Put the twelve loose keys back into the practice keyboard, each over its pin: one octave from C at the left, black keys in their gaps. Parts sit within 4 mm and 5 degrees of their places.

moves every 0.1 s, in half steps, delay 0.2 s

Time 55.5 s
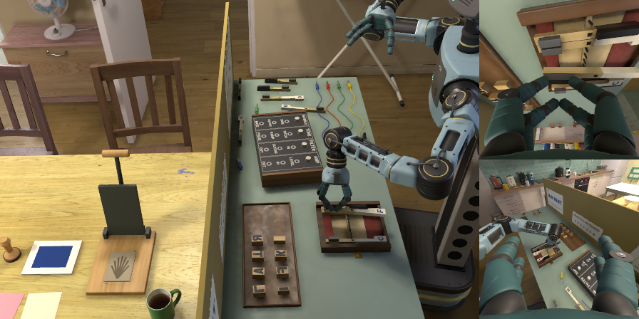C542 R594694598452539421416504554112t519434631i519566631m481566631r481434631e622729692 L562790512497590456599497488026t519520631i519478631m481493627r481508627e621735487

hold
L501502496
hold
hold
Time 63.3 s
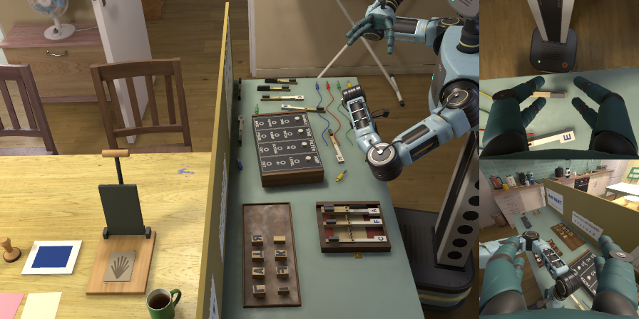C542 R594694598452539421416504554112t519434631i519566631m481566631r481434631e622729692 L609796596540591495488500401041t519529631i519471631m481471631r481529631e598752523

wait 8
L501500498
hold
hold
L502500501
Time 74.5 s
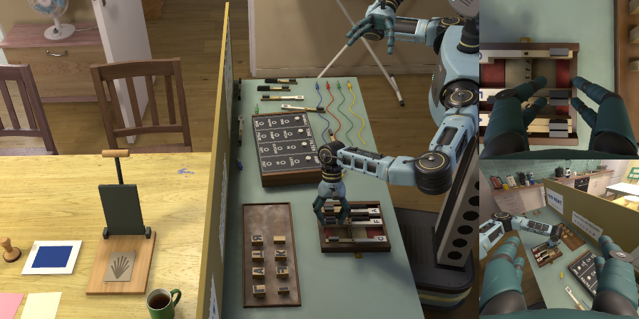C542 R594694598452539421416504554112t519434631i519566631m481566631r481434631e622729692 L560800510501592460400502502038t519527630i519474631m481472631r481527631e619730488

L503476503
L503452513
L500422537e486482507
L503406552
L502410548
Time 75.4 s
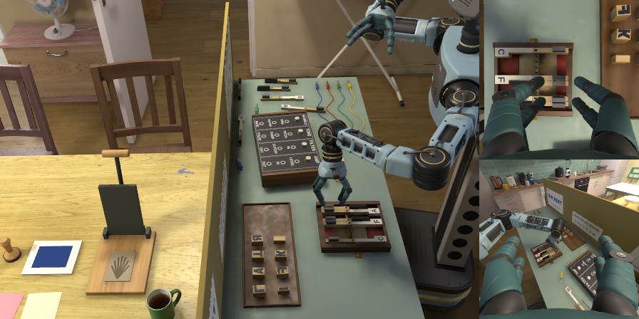C542 R594694598452539421416504554112t519434631i519566631m481566631r481434631e622729692 L560784517501592460400501502042t519529630i519471631m481471631r481529631e617727489

hold
hold
B501500502
B504501509
B509502521
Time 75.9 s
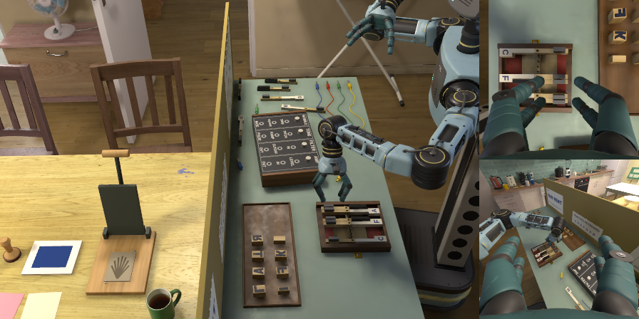C542 R594694598452539421416504554112t519434631i519566631m481566631r481434631e622729692 L560782518501592460400502502042t519529630i519471631m481471631r481529631e617727489

B514503534
B519504546
B524505556
B528507565
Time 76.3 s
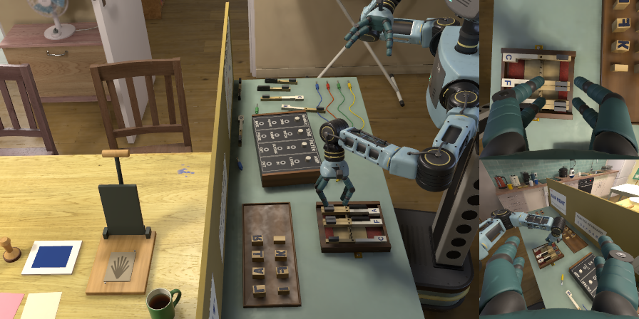C542 R591694593456539419413504549112t519434631i519566631m481566631r481434631e614729688 L562782512503592460400502497042t519529630i519471631m481471631r481529631e619727486

B531508572
B532508577
B533508580
B534509580
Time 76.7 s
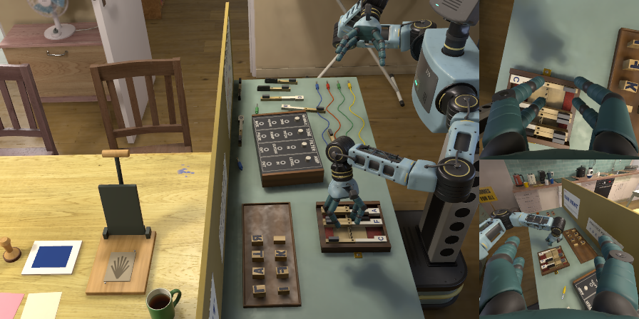C542 R582694575471539412406504533112t519434631i519566631m481566631r481434631e587729673 L568782490510592461402502479042t519529630i519471631m481471631r481529631e630727475

B534509579
B532508575
B529507570
B526506563
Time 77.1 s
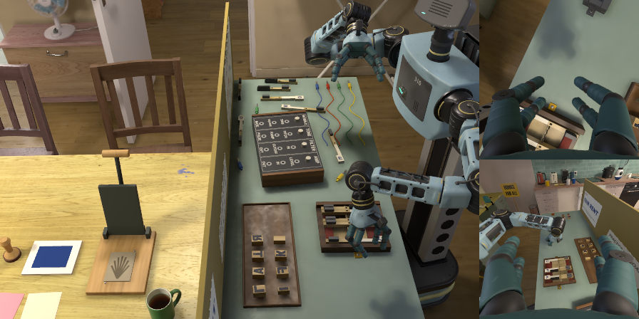C542 R576694551492539408401504510112t519434631i519566631m481566631r481434631e559729647 L582782465519592465410502457042t519529630i519471631m481471631r481529631e645727464

B522505554
B518504542
B513503530
B508502518
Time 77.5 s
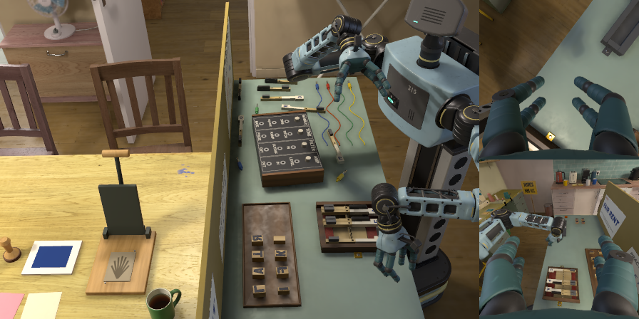C542 R575694529511539408401504490112t519434631i519566631m481566631r481434631e538729618 L599782445525592469420502440042t519529630i519471631m481471631r481529631e662727458

hold
hold
hold
hold
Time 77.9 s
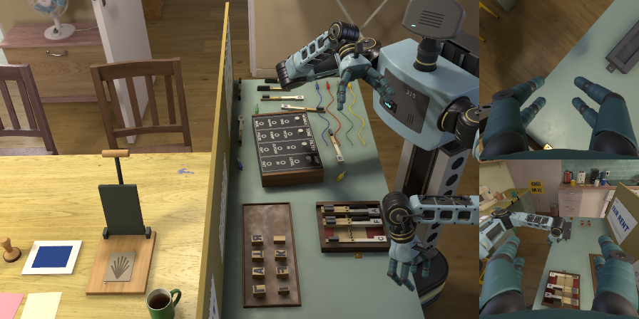C542 R576694523515539409401504485112t519434631i519566631m481566631r481434631e535729613 L603782441527592471423502436042t519529630i519471631m481471631r481529631e665727457

hold
R489506505502502503500t500503500i500497500m500497500r500503500
R477514516505506507500t500512500i500488500m500488500r500512500
R451528531509512513500t500512500
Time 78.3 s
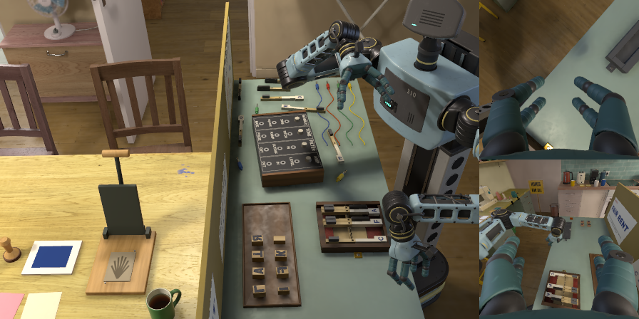C542 R576694524515539409401504485112t519434631i519566631m481566631r481434631e535729614 L603782442527592470423502436042t519529630i519471631m481471631r481529631e664727457

R425542546514516517500t500511500i500489500m500489500r500511500
R400558563520522523500t500511499i500490499m500490499r500510499
R385568576525524526500t500511500i500489500m500489500r500511500
R381574588529526529500t500511500i500489500m500489500r500511500
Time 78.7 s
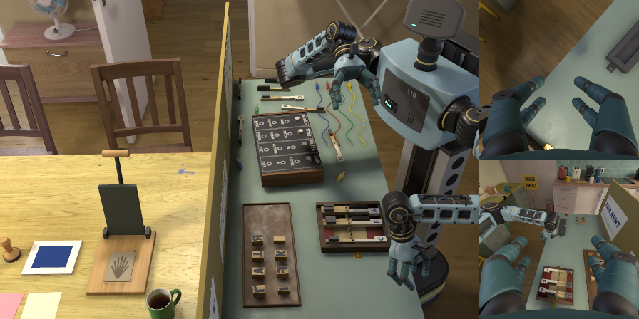C542 R567699528506544410400498492088t519448631i519553632m481553632r481447632e534731622 L603782442527592471423502436042t519529630i519471631m481471631r481529631e664727457

R382574597532526529500t500512500i500488500m500488500r500512500
R386576607534526528500t500512500i500489500m500489500r500511500
R390576612534524525500t500506500i500489500m500489500r500511500
R396576617537522523500t500505500i500495500m500495500r500505500
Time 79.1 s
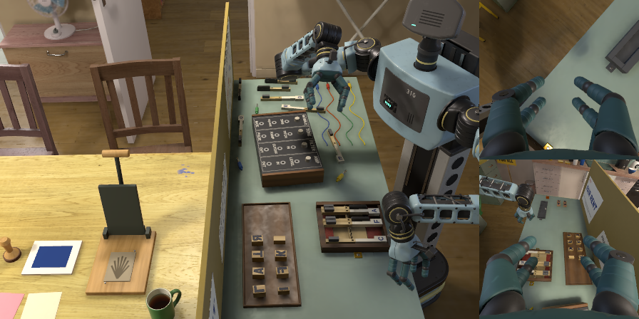C542 R548711541487556418402483504060t519463631i519540631m481540631r481460631e535734639 L603782442527592471423502436042t519529630i519471631m481471631r481529631e664727457

R404574621538522520500t500503500i500495500m500495500r500505500
R411572626538520517500t500504499i500495499m500495499r500505499
R418572631537520516500t500510498i500484497m500484497r500516497
R424572637539518515500t500504499i500494499m500494499r500506499
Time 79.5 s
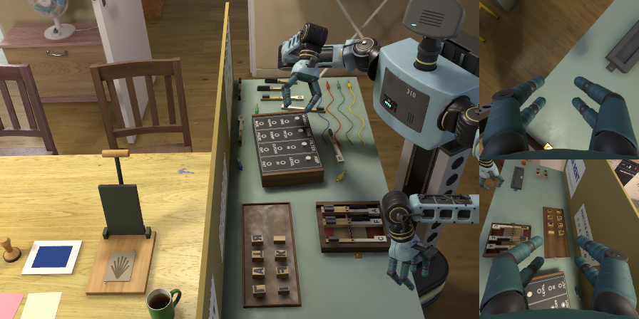C542 R533721557473566430405471510047t519469631i519532631m481532631r481468631e538735652 L603782442527592471423502436042t519529630i519471631m481471631r481529631e664727457

R430572639540518512500t500498501i500502501m500502501r500498501
R438570644540516509500t500495501
R447568645541516506500i500505501m500505501r500495501
R453568648539514505500
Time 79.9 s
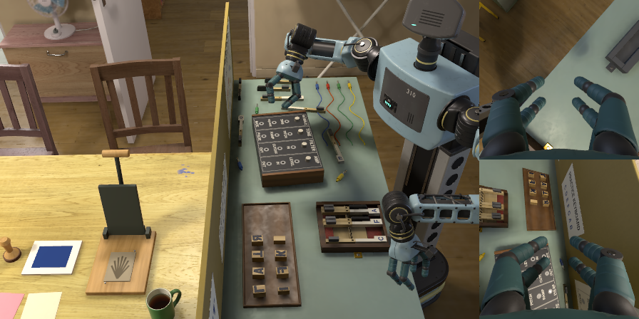C542 R520733578461576448409461513034t519474630i519524630m481524630r481476630e548734670 L603782442527592471423502436042t519529630i519471631m481471631r481529631e664727457

R462566650538514503500e614390582
R468566652539512500500
R477564654537512497500
R483564657535512495500
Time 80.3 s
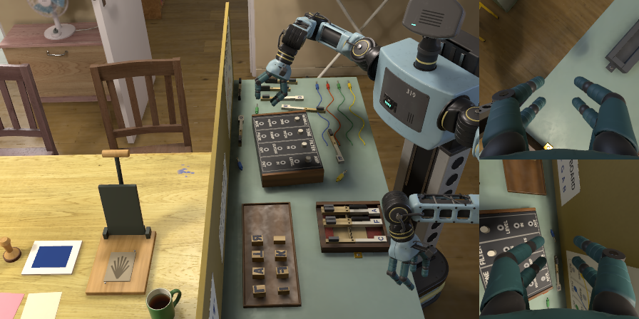C542 R512744601455583468411456511042t519471631i519529631m481529631r481471631e564721687 L602782442527592470423502436042t519529630i519471631m481471631r481529631e664727457

R489564658534512494500
R497562659535512491500
R504562659534512489500
R513562658533512487500
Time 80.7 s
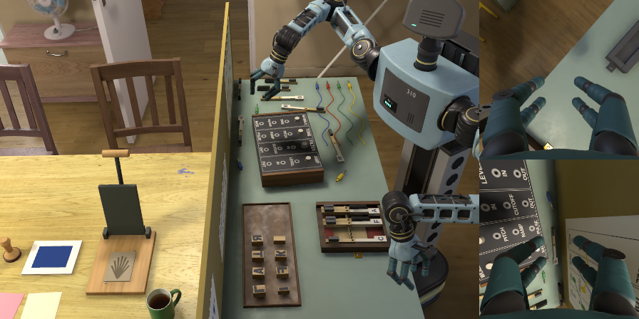C542 R508756629456589489410457507042t519471631i519529631m481529631r481471631e584703693 L603782442527592470423502436042t519529630i519471631m481471631r481529631e664727457

R521562658531512486500
R528562658530512484500
R535562658531510481500
R544562657530510480500
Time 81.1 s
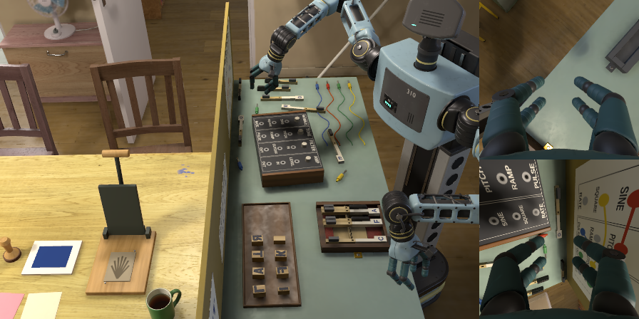C542 R509765651461592505408461506042t519471631i519529631m481529631r481471631e591698692 L603782442527592470423502436042t519529630i519471631m481471631r481529631e664727457

R550560655527510479500
R559560654525510476500
R565560652522512475500
R574560651521512474500
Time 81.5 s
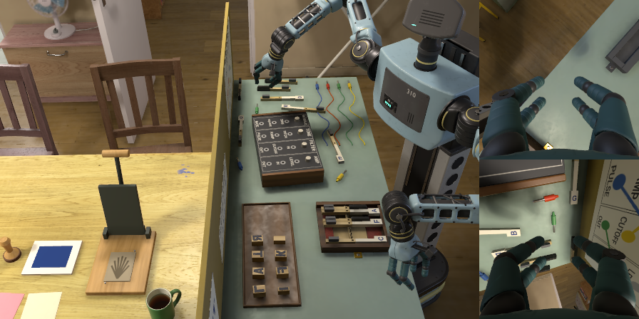C542 R515775676471593521405469506042t519471631i519529631m481529631r481471631e596693691 L602782442527592470423502436042t519529630i519471631m481471631r481529631e664727457

R581560648519512475500
R591560644518510473500
R596560640515510473500
R597556628514510474500
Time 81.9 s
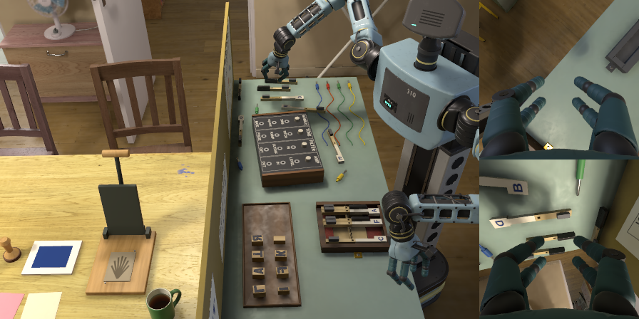C542 R528786703487593534402483509042t519471631i519529631m481529631r481471631e597690690 L602782442527592470423502436042t519529630i519471631m481471631r481529631e664727457

R591550612510510476500e490514507
R572538584508508480500e491514508
R554528558504506485500
R531516532503504491500
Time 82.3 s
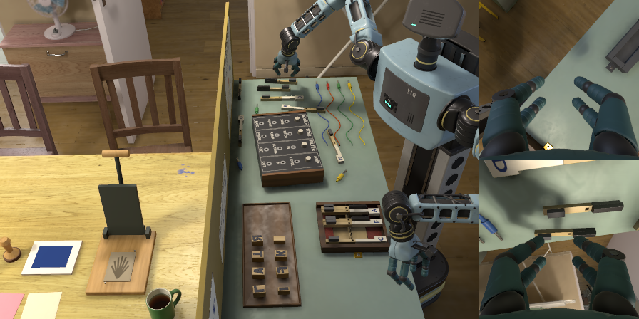C542 R542794723501592540401495514042t519471631i519529631m481529631r481471631e596692690 L602782442527592470423502436042t519529630i519471631m481471631r481529631e664727457

hold
hold
hold
R502500499
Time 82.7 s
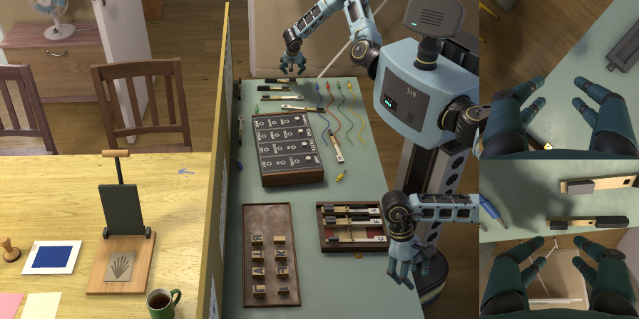C542 R548797729507591542401500516042t519471631i519529631m481529631r481471631e596693691 L602782442527592470423502436042t519529630i519471631m481471631r481529631e664727457

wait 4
R503498501
hold
hold
R503502501
R503506501
R503510501
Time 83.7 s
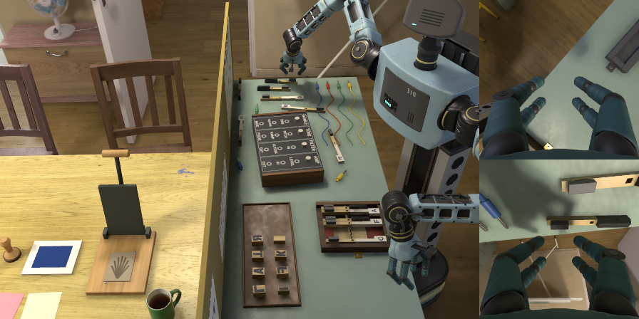C542 R548797729507591542401500516042t519471631i519529631m481529631r481471631e595693691 L602782442527592470423502436042t519529630i519471631m481471631r481529631e664727457

R503512501
R503512501
R503512501
R503512501
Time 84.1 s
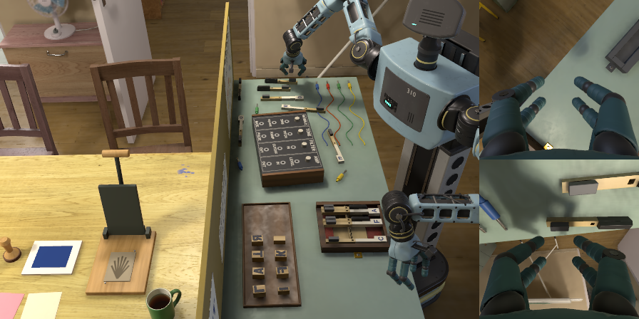C542 R548799729507591542401500516042t519471631i519529631m481529631r481471631e594694691 L602782442527592470423502436042t519529630i519471631m481471631r481529631e664727457

R503512501
R501512502
R501512502
R501512502
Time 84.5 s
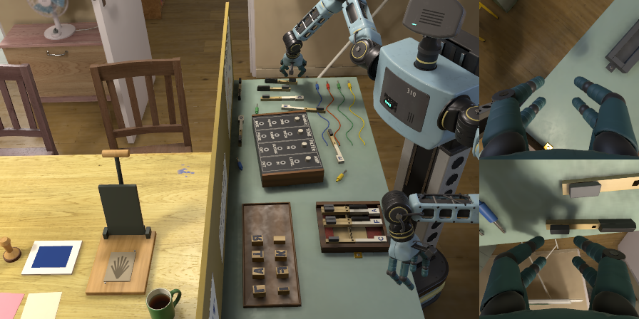C542 R548800729507591542401500516042t519471631i519529631m481529631r481471631e594694691 L602782442527592470423502436042t519529630i519471631m481471631r481529631e664727457

R503512501
R503512501
R503512501
R503512501
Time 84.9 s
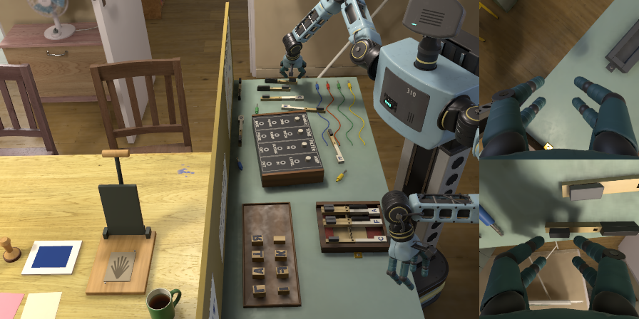C542 R548803729507591542401500516042t519471631i519529631m481529631r481471631e593695692 L602782442527592470423502436042t519529630i519471631m481471631r481529631e664727457

hold
R502506499
R502504499
R502504499
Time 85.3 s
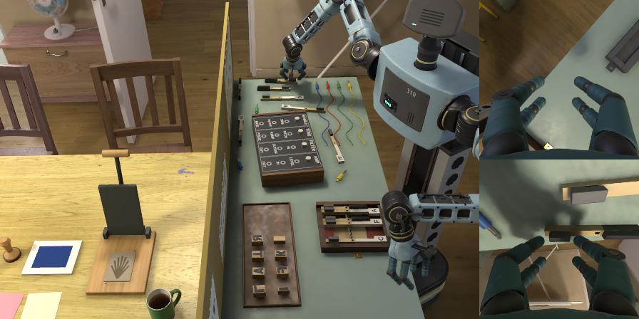C542 R548805729507591542401500516042t519471631i519529631m481529631r481471631e592696692 L602782442527592470423502436042t519529630i519471631m481471631r481529631e664727457

R503504501
R503504501
R503504501
R502504499
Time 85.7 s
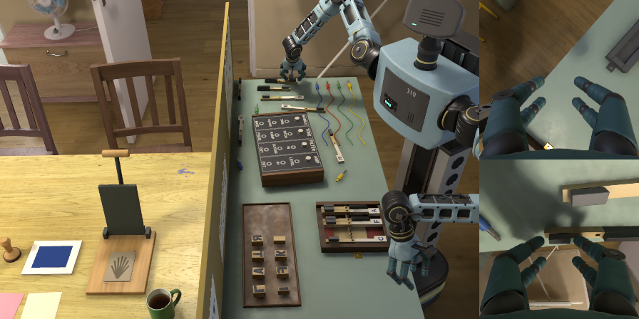C542 R548805729507591542401500516042t519471631i519529631m481529631r481471631e591697692 L602782442527592470423502436042t519529630i519471631m481471631r481529631e664727457

hold
R501500502
hold
hold
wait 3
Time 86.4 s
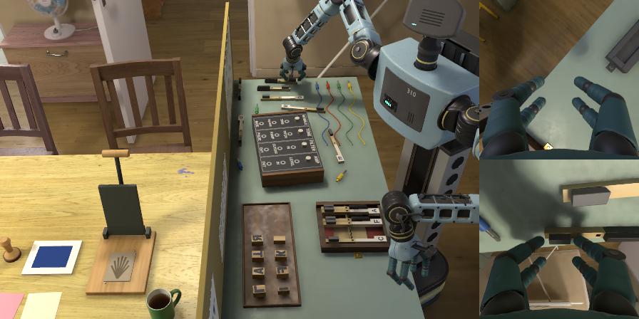C542 R548806729507591542401500516042t519471631i519529631m481529631r481471631e591697692 L602782442527592470423502436042t519529630i519471631m481471631r481529631e664727457

R502498499
R502496499501498502500t500506500i500494500m500494500r500506500
Rt500512500i500488500m500488500r500512500
R500498500t500512500i500488500m500488500r500512500
Rt500503500i500495499m500494499r500506499
Rt500504498i500490496m500493497r500507497
Rt500508496i500484494m500489495r500511495
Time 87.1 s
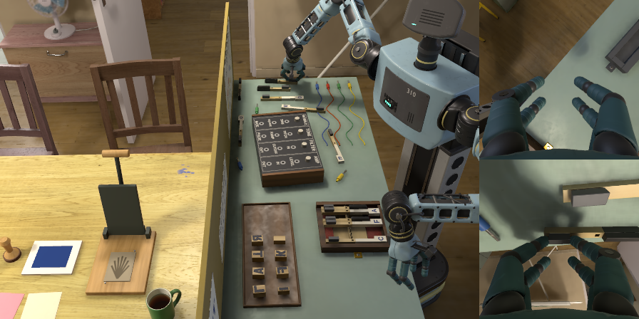C542 R548805729506590542401500515028t519479631i519523632m481520631r481480631e591697692 L602782442527592470423502436042t519529630i519471631m481471631r481529631e664727457

Ri500485495
Rt500511497i500484495m500492497r500508497
hold
R503492501
